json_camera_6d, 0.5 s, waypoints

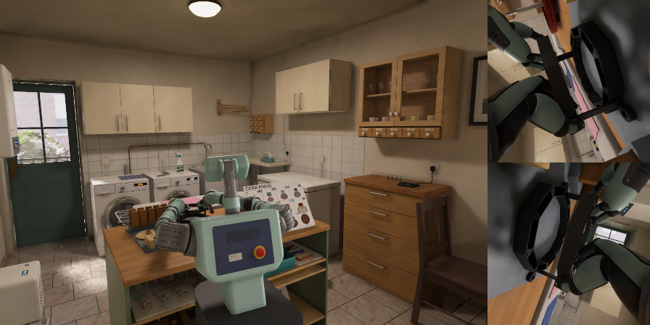R -252 296 1891, 19 48 86, -97 -2 22, 16, tips 13 26 105, 18 53 106, 4 56 106. L -395 307 1849, -52 41 75, -76 19 -63, 19, tips 13 -20 104, 18 -50 106, 4 -52 106. Base. Camera 1474, -1 -99 -12
{"right": {"position": [-0.252, 0.296, 1.891], "rotation": [-0.123, 0.876, -0.466, -0.974, -0.018, 0.224], "gripper": 0.016, "thumb": [0.013, 0.026, 0.105], "index": [0.018, 0.053, 0.106], "middle": [0.004, 0.056, 0.106]}, "left": {"position": [-0.395, 0.307, 1.849], "rotation": [0.401, 0.891, -0.211, -0.756, 0.192, -0.626], "gripper": 0.019, "thumb": [0.013, -0.020, 0.104], "index": [0.018, -0.050, 0.106], "middle": [0.004, -0.052, 0.106]}, "base": [0.000, 0.000, 0.000]}

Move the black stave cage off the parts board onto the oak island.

{"right": {"position": [-0.252, 0.277, 1.889], "rotation": [-0.123, 0.876, -0.467, -0.974, -0.017, 0.225], "gripper": 0.000, "thumb": [0.016, 0.050, 0.094], "index": [0.017, 0.034, 0.098], "middle": [0.004, 0.045, 0.101]}, "left": {"position": [-0.396, 0.287, 1.847], "rotation": [0.402, 0.891, -0.211, -0.755, 0.192, -0.626], "gripper": 0.001, "thumb": [0.014, -0.039, 0.099], "index": [0.017, -0.039, 0.101], "middle": [0.003, -0.045, 0.102]}, "base": [0.000, 0.000, 0.000]}
